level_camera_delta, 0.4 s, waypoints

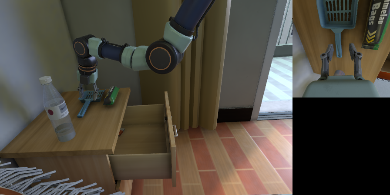R -290 330 694, -26 95 17, 97 26 -1, 47. Base. Camera 616, -4 46 89, 100 9 0

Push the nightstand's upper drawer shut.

R593477481514489497453 B500500500
